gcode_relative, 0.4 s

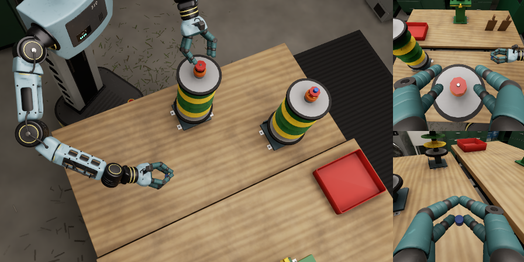R 662 -247 164, 65 62 -44, 69 -72 0, 0, tips 19 -6 131, 19 8 130, -19 15 131, -19 -13 131. L 557 83 481, 64 -35 -68, -48 -88 -1, 52, tips 19 34 131, 19 -34 131, -19 -35 131, -19 35 131. Base. Camera 868 -558 1589, -14 34 -93, 82 57 8

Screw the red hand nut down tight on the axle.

T1 G91 G1 X-0.4 Y0.7 Z37.1
T2 G91 G1 X0.0 Y0.0 Z0.0 A0.0 B0.0 C0.0 S52.6
